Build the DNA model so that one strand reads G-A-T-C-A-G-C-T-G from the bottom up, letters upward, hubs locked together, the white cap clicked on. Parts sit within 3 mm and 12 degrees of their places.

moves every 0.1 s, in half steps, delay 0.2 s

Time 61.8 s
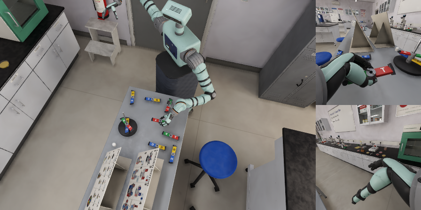C561 R416736565499564423400500501081t513490603i518589604m503590605e468746656 L508835404428569508510499599019t512478604i520447605m505446605e606825456

L444412498500498500500
L448410499499498498500
L451410501
L452408500499500498500
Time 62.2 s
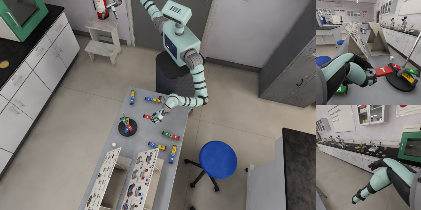C561 R416735565499564423400500501081t513490603i518589604m503590605e468746656 L492816402428570505507500600019t512478604i519448605m506446605e586821440

L454408500499502496500
L454408498499504496500
L447412495499504496500
L440424491499504498500
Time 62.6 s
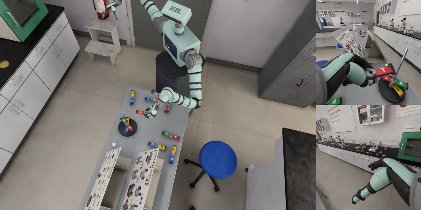C561 R416735565499564423400500501081t513490603i518589604m503590605e468746656 L482798402430571505507500600019t512478604i519448605m506446605e574813431

L432440485499504498500
L431462483499504498500
L437486482
L450500484500502500500
